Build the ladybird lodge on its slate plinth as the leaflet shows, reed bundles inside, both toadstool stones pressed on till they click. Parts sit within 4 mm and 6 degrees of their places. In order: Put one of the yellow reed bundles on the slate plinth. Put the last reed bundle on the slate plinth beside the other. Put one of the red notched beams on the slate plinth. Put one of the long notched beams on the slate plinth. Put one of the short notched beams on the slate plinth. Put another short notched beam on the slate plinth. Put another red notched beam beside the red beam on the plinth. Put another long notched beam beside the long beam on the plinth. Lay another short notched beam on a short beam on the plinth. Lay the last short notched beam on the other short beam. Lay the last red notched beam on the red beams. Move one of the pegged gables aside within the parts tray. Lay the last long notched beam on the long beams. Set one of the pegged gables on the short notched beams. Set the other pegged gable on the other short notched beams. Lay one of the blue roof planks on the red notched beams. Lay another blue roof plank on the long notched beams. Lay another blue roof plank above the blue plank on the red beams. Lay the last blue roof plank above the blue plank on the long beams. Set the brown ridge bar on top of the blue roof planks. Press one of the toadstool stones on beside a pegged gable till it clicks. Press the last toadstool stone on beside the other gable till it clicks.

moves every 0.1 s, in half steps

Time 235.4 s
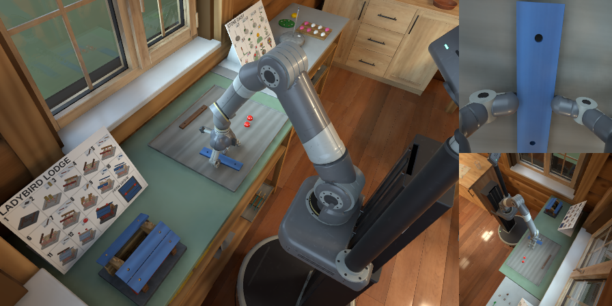C549 R504752463500600501547499588035t500469658i530610668m500528659r470610668e540604415

R498460496497498500500
R494444491t500504499i500498501m500494499r500498501
R479436472498492499500t500505498i500496502m500494498r500496502
R464436445496486495500i500495503m500493498r500495503
R448436423494476491500t500506498i500494503m500491497r500494504
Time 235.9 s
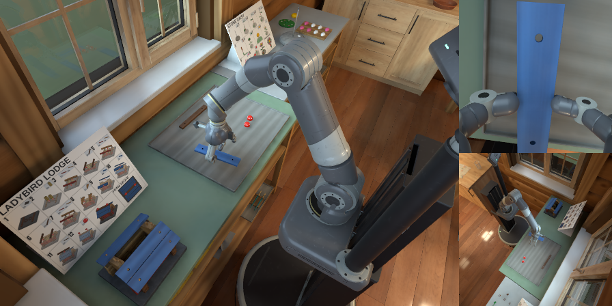C549 R498736454502600499540500592035t500470658i530605671m500528660r470605671e545597407

R437438407493466490500i500494504m500490496r500493504
R430444397488460489500t500507497i500493504r500493504
R427448395487456488500
R427454395487452488500i500495502r500495502
R426458392484450488500
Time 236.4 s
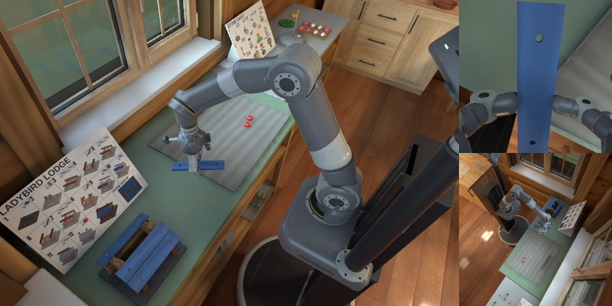C549 R480721426514599492500508600034t500470658i530597675m500528660r470597675e543595396

R425462391480450490500
R423464392477450490500
R425468391477450490500i500499501r500499500
R425472391476450492500
R424476388475452494500
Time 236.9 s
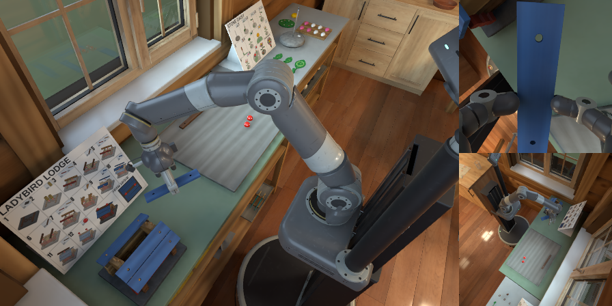C549 R462712399527595484460526588034t500470658i530595676m500528660r470594676e530603393

R423480389475454494500
R424484388476458495500
R424492388475462496500
R428502396477466498500
R434510405481472498500
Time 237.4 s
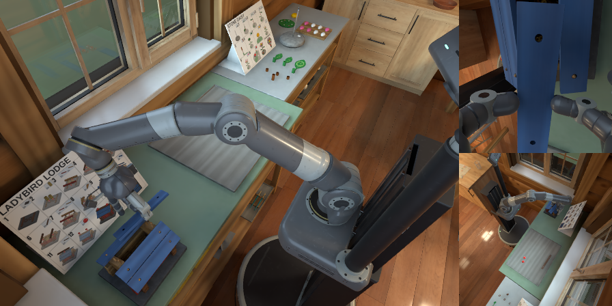C549 R440709366540589476431546556034t500470658i530595677m500528660r470594676e510624386

R444524418484478501500
R457540435487486500500
R473542460493492500500
R488536483
R495520496
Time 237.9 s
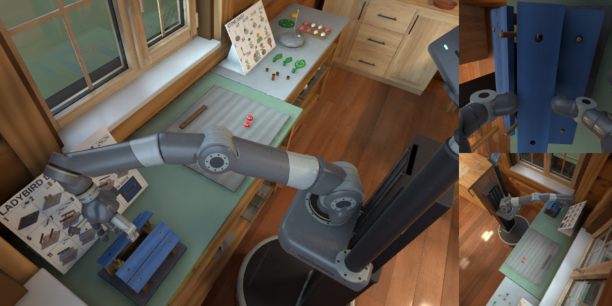C549 R432718353543586474426550545034t500470658i530595677m500528660r470594676e500644379

hold
R500502500
hold
hold
R502502501500502503500
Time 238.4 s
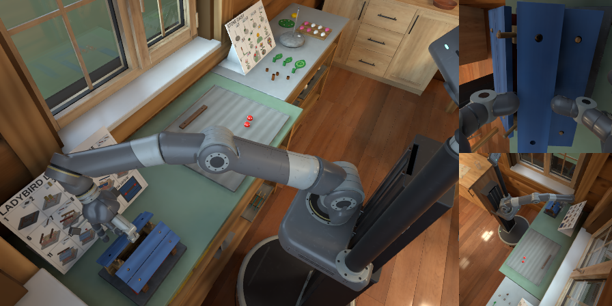C549 R432718353543587474426550545034t500470658i530595677m500528660r470594676e500644379

R504508498501502506500
R508510496
R508512496
R507514498
R505510496
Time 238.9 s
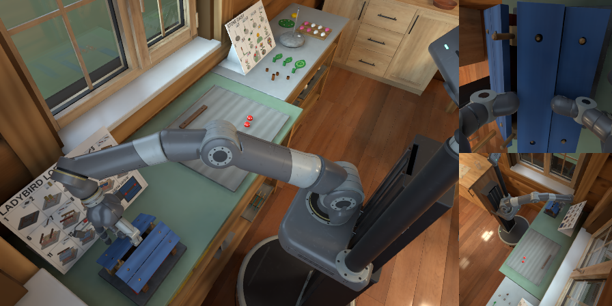C549 R434721352541588474425548546034t500470658i530595677m500528660r470594676e501639380

hold
R500502500
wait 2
Rt500505498m500493497
Rt500501500m500498500
Rt500499500m500501500
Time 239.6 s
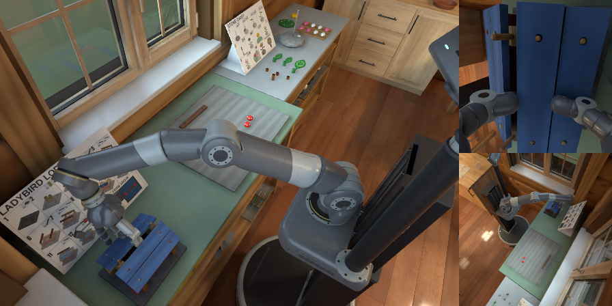C549 R434722352540588474425548546034t500469658i530595677m500527660r470594676e502639380

Rt500497500m500503500
Rt500496500m500505500
Rt500494500i500504498m500507501r500504498
Ri500516491m500508502r500514493
Ri500522486m500508502r500522488
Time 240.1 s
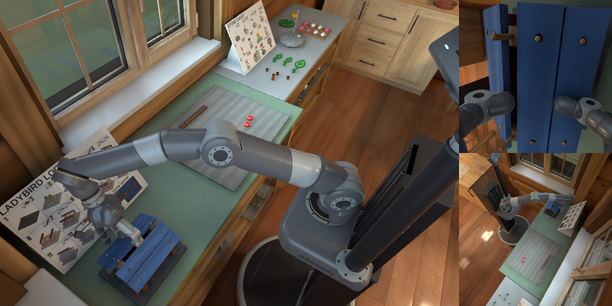C549 R434722352540588474425548546044t500464658i530599674m500532659r470599674e502639380

Ri500521486m500507502r500520488
Ri500514490m500506502r500514490
Ri500509494m500505503r500510492
Ri500505496m500505503
Ri500503498
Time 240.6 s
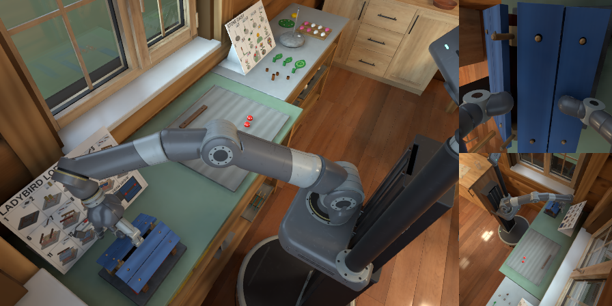C549 R434721352540588474425548546050t500463658i530623659m500536660r470623658e502639380

R502500501t500505500m500496501r500502498
R498492503m500494500
R494482508
R495472514t500504499i500501499
R504470528502500501500t500502499m500499499
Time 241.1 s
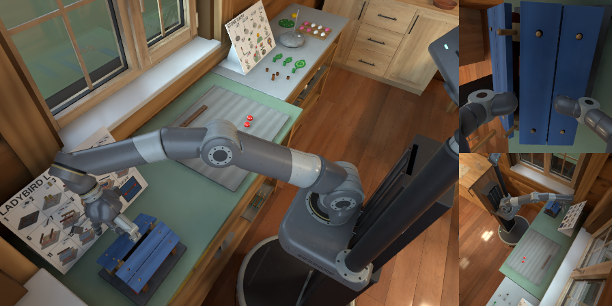C549 R433717354540588474425548546039t500468658i530624657m500531661r470624657e502639380

R522472554t500503499i500499501m500496498r500499502
R540480580503500502500t500500499i500500499m500499500r500501500
R551488601505500504500t500502499i500498501m500496499r500499502e548428556
R558494612506500505500t500504499i500493506m500493498r500494505
R560500620508500506500t500500501i500498502m500499500r500496504
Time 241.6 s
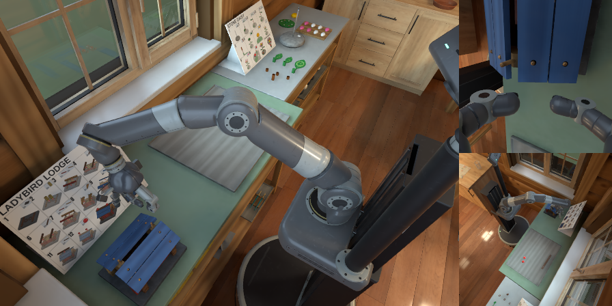C549 R445714380536590478423543548031t500471657i530621660m500525659r470621660e512622392

R558504619508500506500t500500501i500502499m500499500r500502498
R554508621508500506500t500500501i500505496m500502502
R550512623510500507500m500501501
R546512625510500507500
R543512625510500507500r500501499
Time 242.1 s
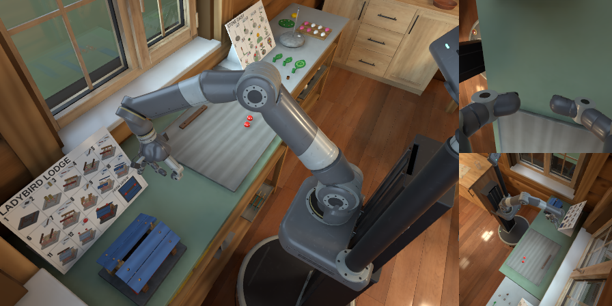C549 R459717414530594485421533551032t500471658i530625657m500526660r470624657e525611403

R539516627511500508500
R535518629511500508500
R531518628511500508500
R525520629511500508500
R520520630511500508500
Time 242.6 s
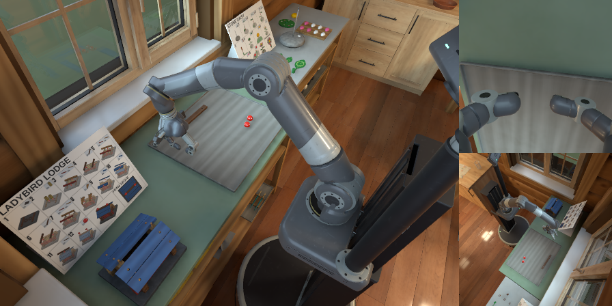C549 R467722450522597494419522554032t500471658i530625657m500526660r470625657e531610414

R517522630511500508500
R514522631510500510500
R510524630510500510500
R505524629511500508500
R502526630511500508500
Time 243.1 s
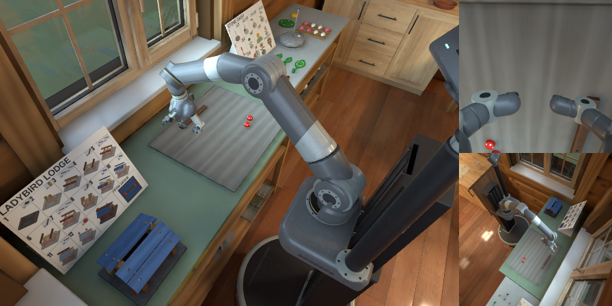C549 R469728486515599502418511556032t500471658i530625657m500526660r470625657e531620427

R497528630510500510500
R497530630508500509500
R494532624507500508500
R492534614508500506500
R492532597508500506500
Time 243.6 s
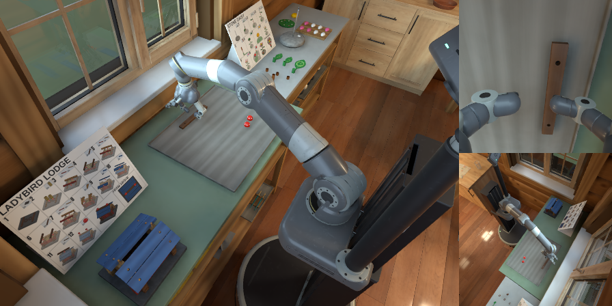C549 R468737520509599508417503556032t500471658i530625657m500526660r470625657e529643443

R493532575506500505500
R493526545
R495520524
R496510509
R498504503502500501500
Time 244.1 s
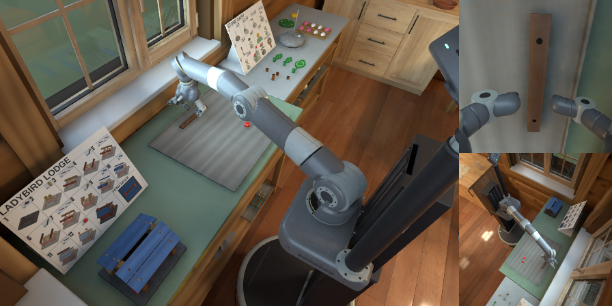C549 R467742529507599510417500556032t500471658i530625657m500526660r470625657e528662448

hold
hold
R498510499
R498522499
R496538499
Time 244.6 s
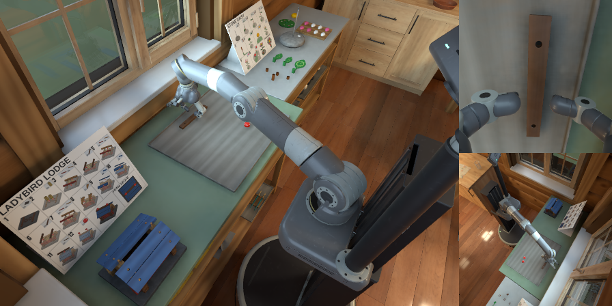C549 R467745529507599510417500556032t500471658i530625657m500526660r470625657e527662448

R496546499
R497542500499500502500
R499526502
R502512501
hold
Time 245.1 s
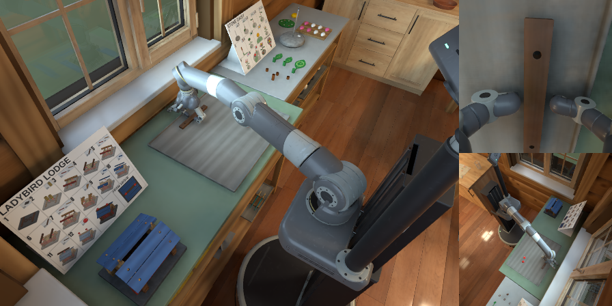C549 R467753529506599509417500556032t500471658i530625657m500526660r470625657e527669449

hold
Rt500504500m500496500
Rt500508500m500492500
Rt500502499i500499501m500497499r500498502
Rt500501500i500499500m500498500r500500501
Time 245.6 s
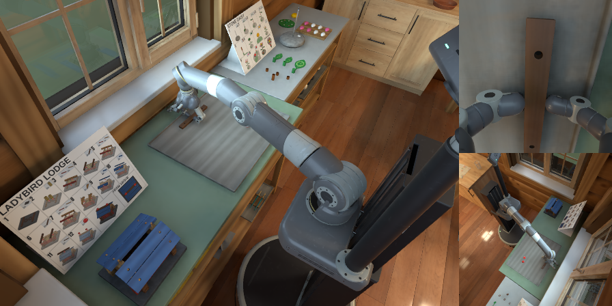C549 R467753529506599510417500556023t500475658i530625657m500522660r470624657e527668449

Rt500498500m500499500
Rt500501499i500499500m500495499r500498502
Rt500504498i500498502m500492497r500495505
Rt500505500i500505495m500495500r500501499
Rt500502500i500506495m500499500r500502498
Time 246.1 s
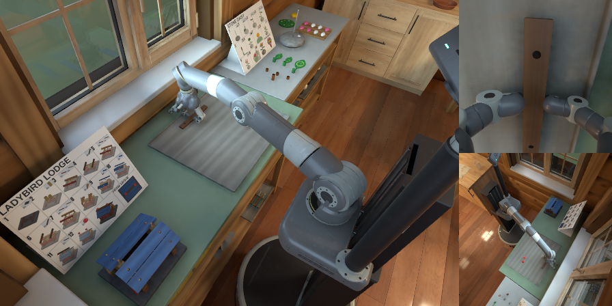C549 R467753529506599510417500556019t500476658i530619662m500519660r470622659e527668449

Rt500503499i500502498m500496498r500499501
Rt500505497i500497502m500491495r500493506
Ri500492506
Rt500506498i500493505m500490496r500492507
Rt500506498i500496503r500492506
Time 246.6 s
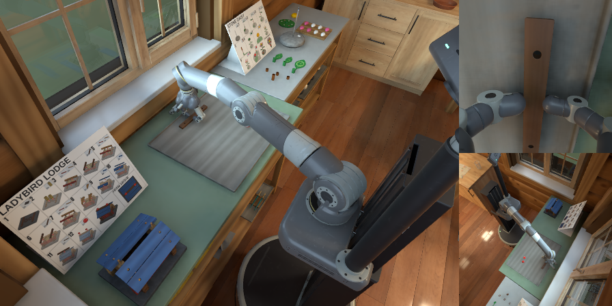C549 R466753529506599510417500556018t500477657i530611668m500518659r470616664e527668449

Ri500498502r500493505
Ri500499501r500495503
hold
R501502498
R501494498501500498500
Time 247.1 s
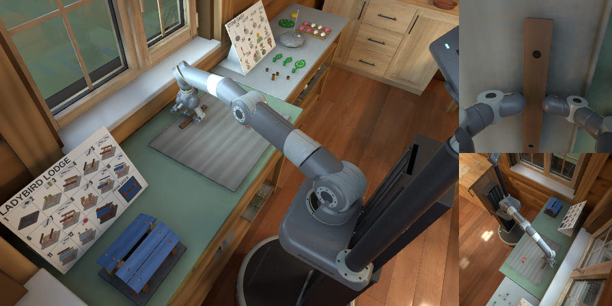C549 R466753529506599510417499556017t500477658i530610669m500518660r470603674e527668449

R502482497501500496500
R501464496
R497450490
R496446469
R493452447
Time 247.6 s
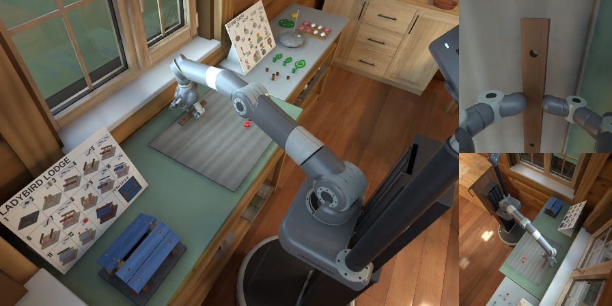C549 R466742524507599510417500556017t500477658i530608670m500517660r470602674e527657447

R487458428e510398467
R485460411e511398458
R484458395500498500500e507400448
R482456381e505404436
R480460370
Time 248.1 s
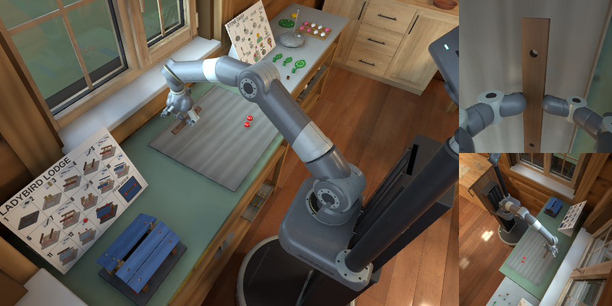C549 R461731496507599511417499555017t500477658i530608670m500517660r470602674e529629434

R480464367
R480466367
R478466366
R478468366497498498500
R478472366
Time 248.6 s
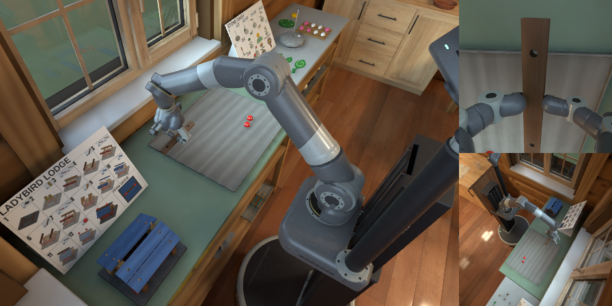C549 R456721459507599511416500555017t500477658i530608670m500517660r470602674e531611414

R478474366
R478474363
R478474363
R478476366500498500500
R478476366
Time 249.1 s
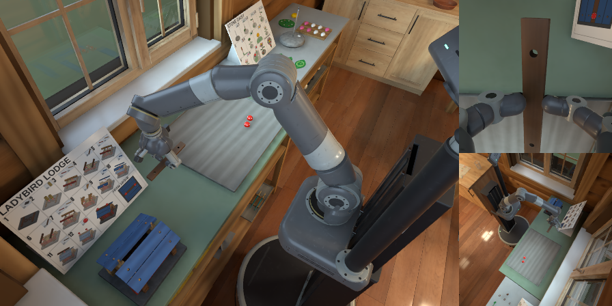C549 R450715422507599511416500554017t500477658i530608670m500517660r470602674e532603398

R478478366498498499500
R478480363
R478482363
R480482364e489502459
R480484364
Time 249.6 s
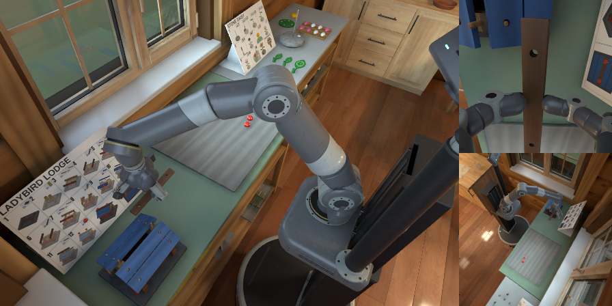C549 R445709384507599511416500554017t500477658i530608670m500517660r470602674e531601384

R478486366
R478492366500498500500
R479496372
R483500390
R487506415497498500500
